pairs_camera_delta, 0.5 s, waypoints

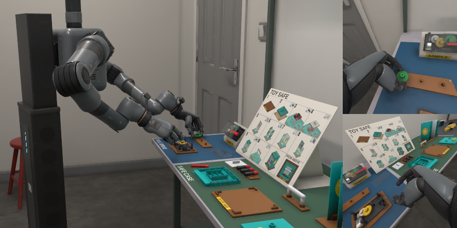R 12 93 1547, 44 53 72, 74 24 -63, 18, tips 17 23 124, 26 70 125, 6 44 75, -13 40 66. L 119 96 1834, 31 93 -20, -71 8 -70, 16, tips 16 -23 123, 25 -67 125, 6 -44 72, -13 -40 64. Base. Camera 508, 0 -98 -21

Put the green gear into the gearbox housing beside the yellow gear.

R: position x=+0 y=+0 z=+0 grip=+1 thumb thumb_x=+0 thumb_y=+0 thumb_z=+0 index index_x=+0 index_y=-1 index_z=+0 middle middle_x=+0 middle_y=+0 middle_z=+0 ring ring_x=+0 ring_y=+0 ring_z=+0 | L: position x=+0 y=-10 z=-2 grip=-15 thumb thumb_x=+2 thumb_y=-10 thumb_z=-2 index index_x=-1 index_y=+11 index_z=-3 middle middle_x=+0 middle_y=+0 middle_z=-5 ring ring_x=+0 ring_y=-1 ring_z=-5 | base forward=+0 left=+0 turn_left=+0.0
